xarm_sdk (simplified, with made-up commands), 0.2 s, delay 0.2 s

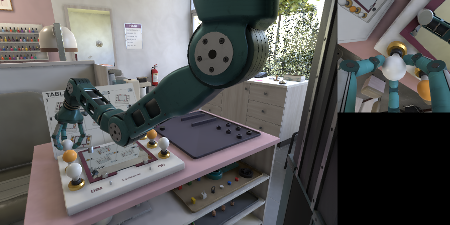R 665 -159 89, 11 23 -97, -89 46 1, 38, tips 0 -26 152, 24 14 153, -25 14 152. Base. Camera 64 347 427, 32 -90 -30, -95 -32 -2
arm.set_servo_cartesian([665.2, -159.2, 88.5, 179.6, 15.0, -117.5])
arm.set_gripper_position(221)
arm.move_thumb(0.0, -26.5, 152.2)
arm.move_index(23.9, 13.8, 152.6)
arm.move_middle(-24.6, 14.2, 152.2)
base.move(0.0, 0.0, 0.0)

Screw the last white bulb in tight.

arm.set_servo_cartesian([665.6, -159.4, 88.1, 179.7, 14.8, -128.9])
arm.set_gripper_position(130)
arm.move_thumb(0.0, -14.3, 147.7)
arm.move_index(7.8, 4.6, 145.4)
arm.move_middle(-8.2, 4.7, 145.2)
base.move(-0.2, 0.0, 0.0)
